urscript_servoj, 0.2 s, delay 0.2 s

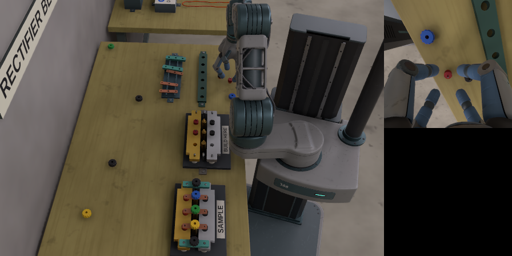R joints 71 90 30 96 0 53 -18, -280 -295 53, -1 0 -100, -79 -61 1, 52, tips 0 -35 157, 35 0 157, 0 35 157, -36 0 158. Torso joints 585. Base. Camera 959 -83 1122, -64 -19 -75, -30 96 1
servoj([1.2368, 1.5689, 0.5321, 1.6717, 0.0007, 0.9308, -0.3215])
rq_move(173)
set_thumb([0.000, -0.035, 0.157])
set_index([0.035, 0.000, 0.157])
set_middle([0.000, 0.035, 0.157])
set_ring([-0.036, 0.000, 0.158])
set_torso([0.585])
set_base([0.000, 0.000, 0.0000])

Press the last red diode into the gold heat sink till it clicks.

servoj([1.2384, 1.5674, 0.5869, 1.6813, 0.0002, 0.8756, -0.3212])
rq_move(196)
set_thumb([0.000, -0.027, 0.157])
set_index([0.027, 0.000, 0.157])
set_middle([0.000, 0.027, 0.157])
set_ring([-0.027, 0.000, 0.158])
set_base([0.000, 0.000, -0.0002])
